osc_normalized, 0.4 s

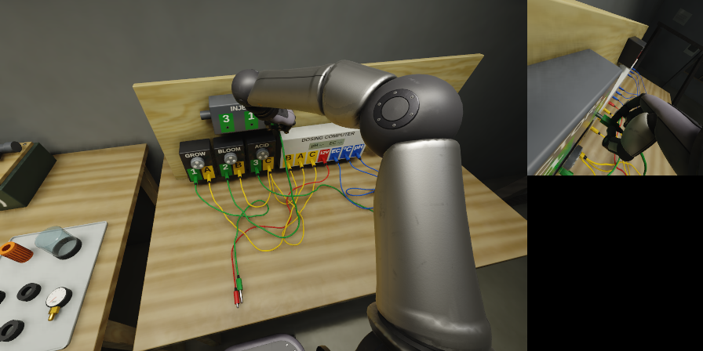R 614 -163 240, 37 5 -93, -2 -100 -6, 2, tips 13 28 90, 15 47 92, 5 38 52, -9 36 47. Base. Head -12 48. Camera 125 -18 603, 66 -14 -74, -21 -98 0

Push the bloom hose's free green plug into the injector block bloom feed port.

[0.056, -0.004, 0.007, -0.001, -0.011, -0.006, 1.00, 0.000, 0.000, 0.000, 0.000, 0.000, 0.000, 0.000, 0.000, 0.000, 0.000, 0.000, 0.000, -0.002, 0.000, -0.001, 0.000, 0.000]
